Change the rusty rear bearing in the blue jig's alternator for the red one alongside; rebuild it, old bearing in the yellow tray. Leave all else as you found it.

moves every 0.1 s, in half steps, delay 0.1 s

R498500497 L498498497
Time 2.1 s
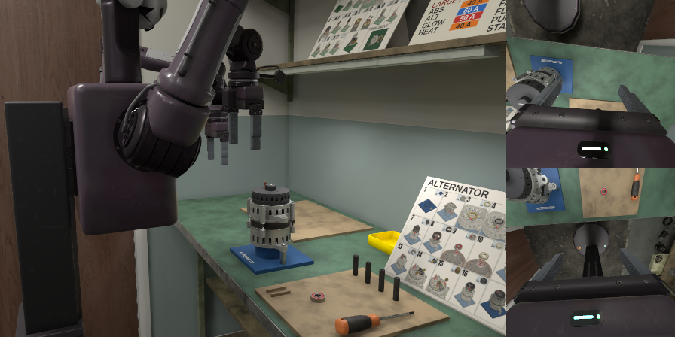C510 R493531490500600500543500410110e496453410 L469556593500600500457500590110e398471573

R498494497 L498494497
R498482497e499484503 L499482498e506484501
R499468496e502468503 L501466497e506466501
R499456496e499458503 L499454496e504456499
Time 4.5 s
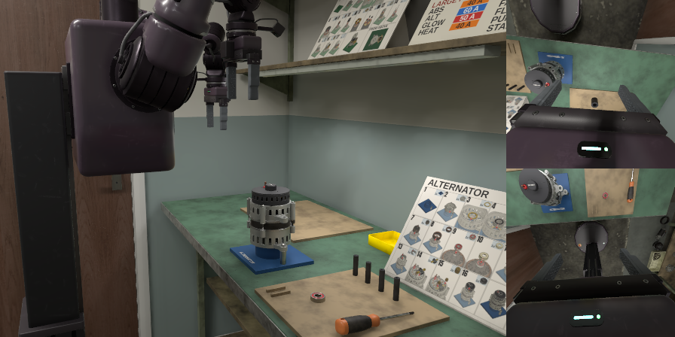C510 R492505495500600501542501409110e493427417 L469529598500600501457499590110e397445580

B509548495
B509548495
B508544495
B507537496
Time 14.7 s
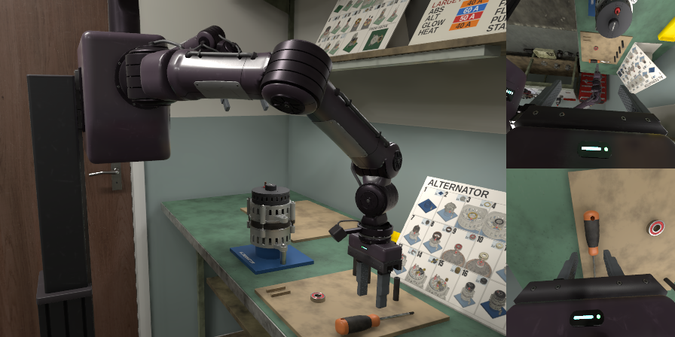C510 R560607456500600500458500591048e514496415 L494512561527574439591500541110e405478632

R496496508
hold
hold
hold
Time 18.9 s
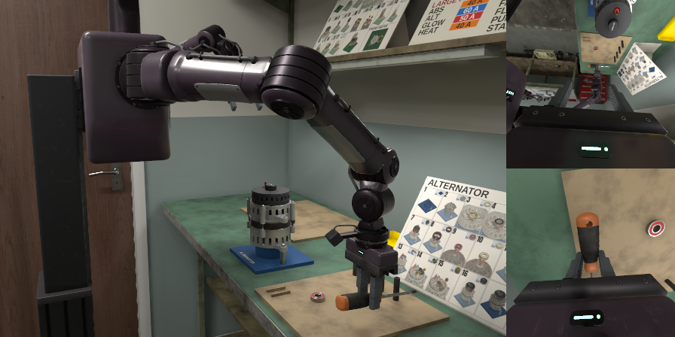C510 R558608458500600501460499592029e514498415 L494512562527575439592500540070e405478632

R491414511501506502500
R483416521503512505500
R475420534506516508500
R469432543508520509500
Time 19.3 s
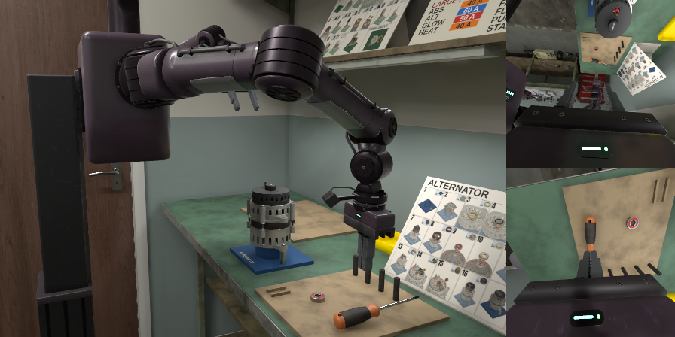C510 R557591460499600502465498594002e510491410 L494512561527575439592500540050e406478632

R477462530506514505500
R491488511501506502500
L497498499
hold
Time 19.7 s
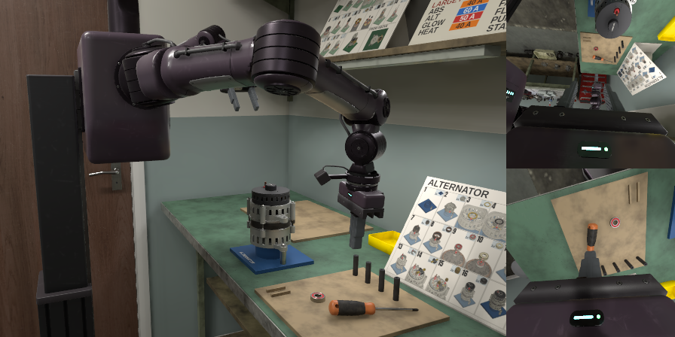C510 R553582467496600506475493596000e509489409 L494512562527575439592500540050e406478632

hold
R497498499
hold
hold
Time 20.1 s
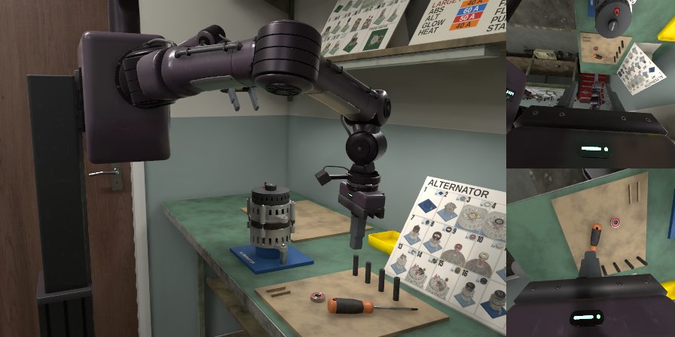C510 R553582466496600506475493596000e509489409 L494512562527575439592500540050e406478632

hold
R497498499500500500540
R497498499500500500540
R497498499500500500540
R497498499500500500540
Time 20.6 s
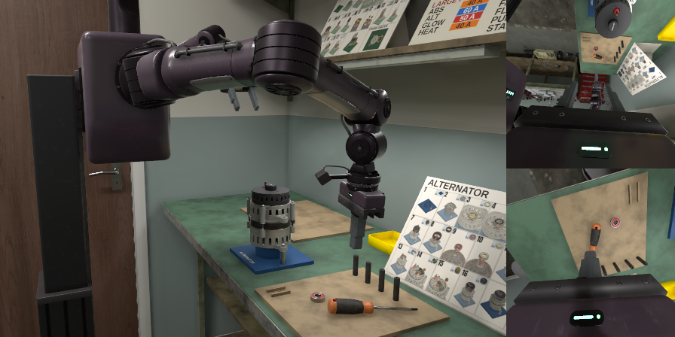C510 R553582466496600506475493596000e509489409 L494512562527575439592500540050e406478632

R497498499500500500536
hold
hold
hold
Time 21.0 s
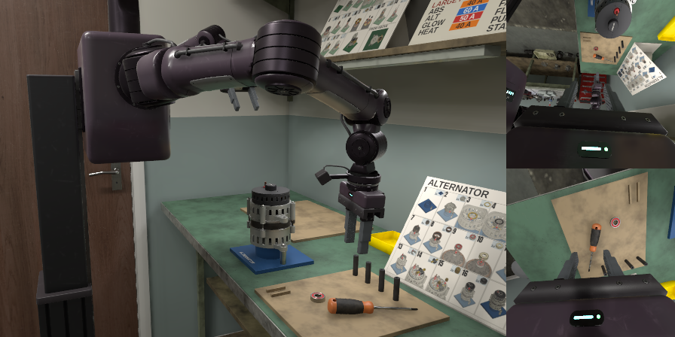C510 R553582466496600506475493596048e509489409 L494512562527575439592500540050e406478632

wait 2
R499510503499504498500
R503522508499506498500
R508536512496508498500
R512546514496512498500
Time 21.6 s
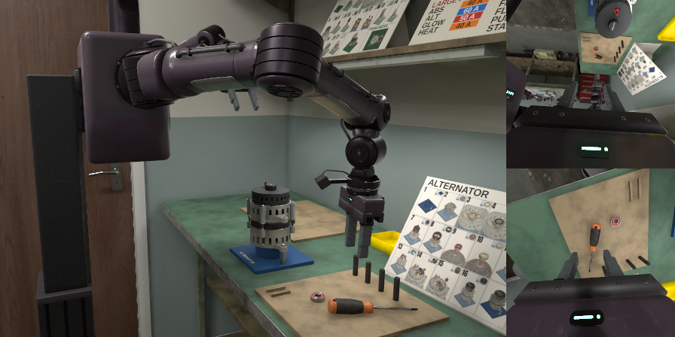C510 R554586468496600506478494597048e510490411 L494512562527575439592500540050e406478632

R514560517496516498500
R517566517495518496500
R514562517495518496500
R512550514495514496500
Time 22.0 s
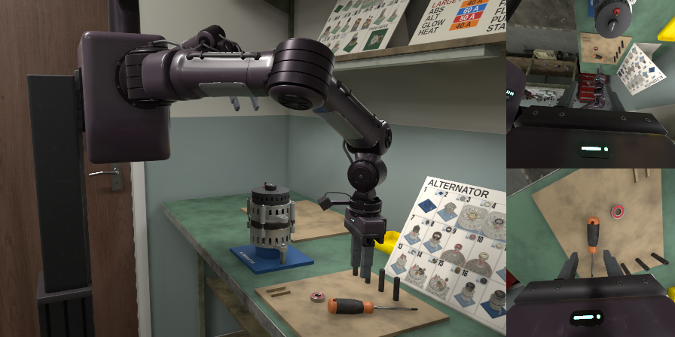C510 R557599471498600502490498599048e516494418 L494512562527575439592500540050e406478632

R507536510498510497500
R505526507499508498500
R501512502
R498502501
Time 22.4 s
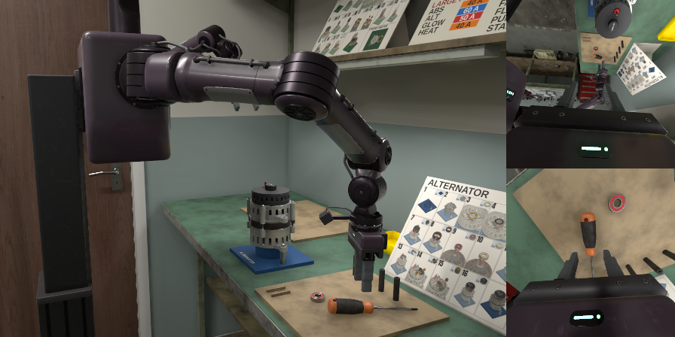C510 R559607473500600500497500600048e518499424 L494512562527575439592500540050e406478632

hold
hold
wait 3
R499510498
R499524498
